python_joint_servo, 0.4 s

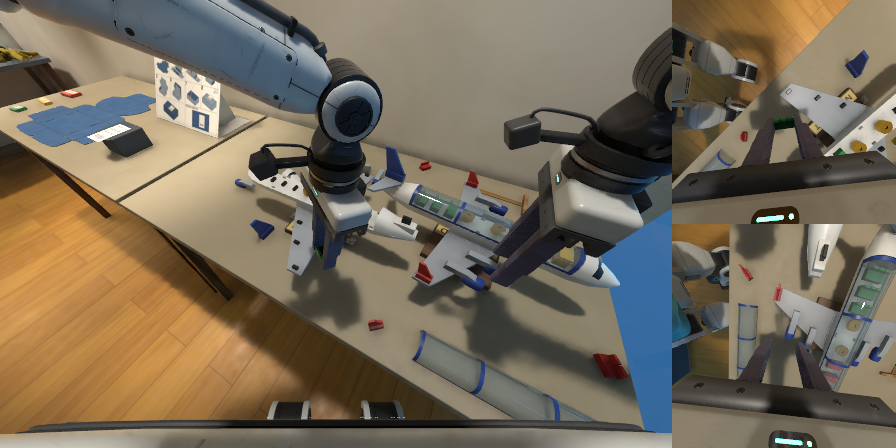R joints 118 66 -99 129 -71 96 3, 330 -259 176, 0 0 -100, 87 -50 0, 45. L joints 130 4 -123 101 129 -67 9, 380 22 133, -1 11 -99, 91 41 4, 36. Torso joints 270. Base. Head 0 49. Camera 148 0 476, 66 0 -75, 0 -100 0
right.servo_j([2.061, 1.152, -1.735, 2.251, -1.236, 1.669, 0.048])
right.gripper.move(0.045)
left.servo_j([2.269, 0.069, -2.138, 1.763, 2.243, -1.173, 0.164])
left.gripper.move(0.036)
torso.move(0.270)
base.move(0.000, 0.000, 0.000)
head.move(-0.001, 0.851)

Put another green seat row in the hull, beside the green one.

right.servo_j([2.059, 1.152, -1.737, 2.253, -1.239, 1.667, 0.048])
left.servo_j([2.249, 0.075, -2.127, 1.592, 2.323, -1.222, 0.653])
left.gripper.move(0.030)
torso.move(0.271)
head.move(-0.002, 0.851)
